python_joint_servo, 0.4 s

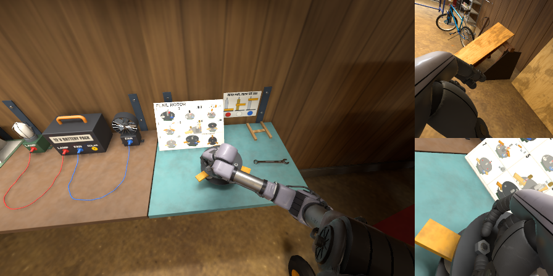R joints -3 40 100 20 -65 34, 469 -516 124, -2 -1 -100, 91 -41 -2, 13, tips 15 27 108, 23 66 109, 5 43 73, -11 40 65, -27 38 59. L joints 46 6 103 -55 -106 98, 538 460 521, 71 41 -57, 50 -87 0, 96, tips 15 12 123, 26 -105 124, 5 -106 125, -16 -106 122, -40 -102 103. Torso joints 577. Base. Head -58 45. Camera 203 -69 853, 37 -60 -71, -85 -53 0
right.servo_j([-0.051, 0.699, 1.754, 0.347, -1.131, 0.598])
right.gripper.move(0.013)
right.move_thumb(0.015, 0.027, 0.108)
right.move_index(0.023, 0.066, 0.109)
right.move_middle(0.005, 0.043, 0.073)
right.move_ring(-0.011, 0.040, 0.065)
right.move_little(-0.027, 0.038, 0.059)
left.servo_j([0.801, 0.106, 1.803, -0.964, -1.851, 1.716])
left.gripper.move(0.096)
left.move_thumb(0.015, 0.012, 0.123)
left.move_index(0.026, -0.105, 0.124)
left.move_middle(0.005, -0.106, 0.125)
left.move_ring(-0.016, -0.106, 0.122)
left.move_little(-0.040, -0.102, 0.103)
torso.move(0.577)
base.move(0.000, 0.000, 0.000)
head.move(-1.016, 0.784)

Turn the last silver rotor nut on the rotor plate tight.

right.servo_j([0.007, 0.907, 1.601, 1.181, -1.012, -0.465])
right.move_thumb(0.015, 0.027, 0.109)
right.move_index(0.023, 0.067, 0.109)
right.move_ring(-0.011, 0.040, 0.066)
left.servo_j([0.801, 0.106, 1.802, -0.965, -1.850, 1.717])
